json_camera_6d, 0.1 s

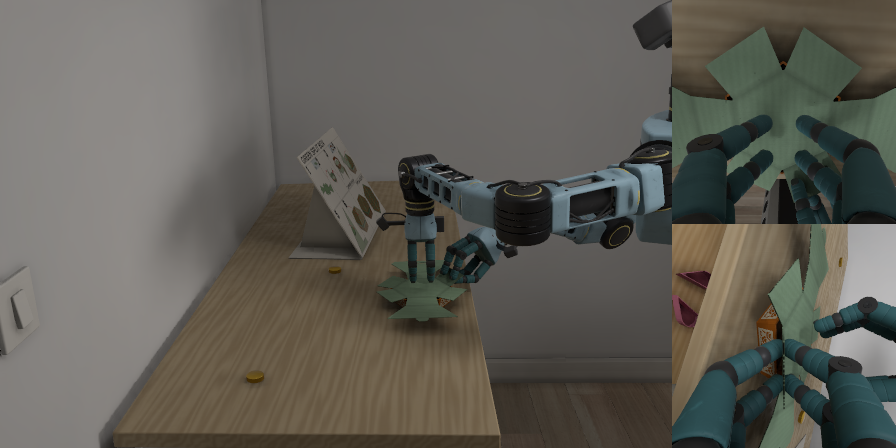R 251 109 1620, -76 61 -19, -49 -75 -44, 0, tips 19 -6 130, 19 5 131, -19 5 131, -19 -6 131. L 182 104 1587, 6 96 29, 9 -29 95, 19, tips 19 18 131, 19 -18 131, -19 -18 131, -19 18 131. Base. Camera 633, -6 -96 -29
{"right": {"position": [0.251, 0.109, 1.620], "rotation": [0.414, 0.241, -0.878, -0.493, -0.751, -0.439], "gripper": 0.000, "thumb": [0.019, -0.006, 0.130], "index": [0.019, 0.005, 0.131], "middle": [-0.019, 0.005, 0.131], "ring": [-0.019, -0.006, 0.131]}, "left": {"position": [0.182, 0.104, 1.587], "rotation": [-0.994, 0.029, 0.107, 0.094, -0.293, 0.952], "gripper": 0.019, "thumb": [0.019, 0.018, 0.131], "index": [0.019, -0.018, 0.131], "middle": [-0.019, -0.018, 0.131], "ring": [-0.019, 0.018, 0.131]}, "base": [0.000, 0.000, 0.000]}

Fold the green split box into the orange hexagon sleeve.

{"right": {"position": [0.251, 0.110, 1.621], "rotation": [0.415, 0.242, -0.877, -0.493, -0.751, -0.440], "gripper": 0.000, "thumb": [0.019, 0.020, 0.113], "index": [0.019, -0.032, 0.099], "middle": [-0.019, -0.032, 0.100], "ring": [-0.019, 0.030, 0.100]}, "left": {"position": [0.184, 0.118, 1.592], "rotation": [-0.994, 0.027, 0.107, 0.094, -0.296, 0.951], "gripper": 0.020, "thumb": [0.019, 0.018, 0.131], "index": [0.019, -0.018, 0.132], "middle": [-0.019, -0.018, 0.131], "ring": [-0.019, 0.018, 0.131]}, "base": [0.000, 0.000, 0.000]}
